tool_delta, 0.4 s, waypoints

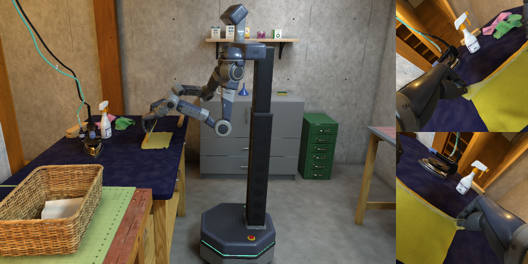R -277 544 1900, -21 97 -13, -96 -23 -14, 0, tips 13 40 126, 21 50 125, 4 49 127, -13 47 121, -27 49 109. L -283 542 1662, -20 97 14, 95 22 -20, 0, tips 15 -40 125, 21 -51 126, 4 -50 126, -13 -47 122, -27 -49 109. Base. Camera 1511, 0 32 95, 100 0 0

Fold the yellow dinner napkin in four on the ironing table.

R504454519486495498500t504521493i499489495m501493496r500500500 L507546519514495501500t502482493i499511496m500504498r500500500l500500500 B500500500
